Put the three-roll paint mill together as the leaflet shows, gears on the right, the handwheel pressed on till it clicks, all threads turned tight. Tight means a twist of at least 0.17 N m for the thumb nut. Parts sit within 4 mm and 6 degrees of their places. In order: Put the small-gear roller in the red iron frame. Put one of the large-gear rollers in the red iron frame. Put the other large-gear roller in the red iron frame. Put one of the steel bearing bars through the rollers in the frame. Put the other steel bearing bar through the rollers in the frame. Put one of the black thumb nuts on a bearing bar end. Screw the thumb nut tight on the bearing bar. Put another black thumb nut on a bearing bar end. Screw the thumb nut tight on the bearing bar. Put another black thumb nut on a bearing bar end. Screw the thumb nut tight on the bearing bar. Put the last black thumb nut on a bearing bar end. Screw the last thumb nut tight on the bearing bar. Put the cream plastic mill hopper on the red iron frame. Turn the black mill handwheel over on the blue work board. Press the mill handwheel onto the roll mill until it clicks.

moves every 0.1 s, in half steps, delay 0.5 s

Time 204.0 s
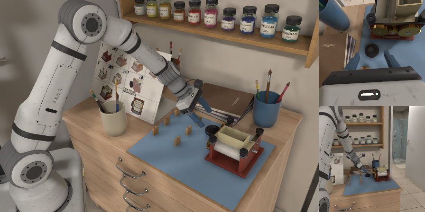C534 R530666461559580487465510407071e447555425

R511508497502494500500
R520518493501486502500
R527526490500482502500
R529528492500482500500
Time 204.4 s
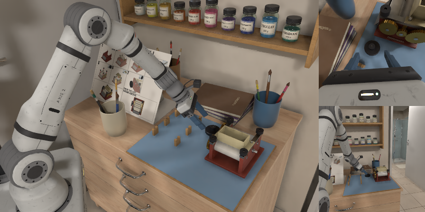C534 R529669463561578486478500403071e448556427

R528528494500488500500
R524526495502494500500
R517520498
R511514498500498500500
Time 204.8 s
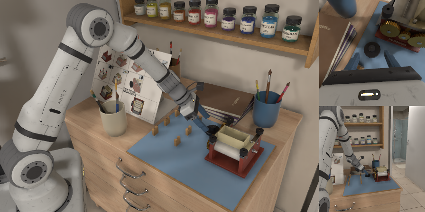C534 R533673461561579491486500401071e451558426

R506506499
hold
R500500500
R500500500500500500460
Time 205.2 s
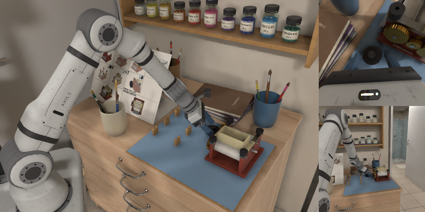C534 R538679461561579495492501400071e456561426

R500500500500500500460
R500500500500500500460
R500500502500500500460
R500500500500500500490
R500500500500500500490
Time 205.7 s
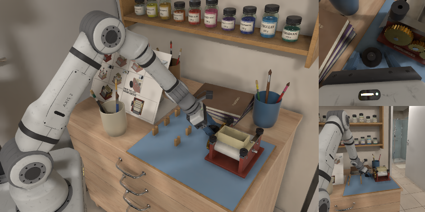C534 R539680460561579496493500400071e457562426

R500500500500500500490
hold
hold
hold
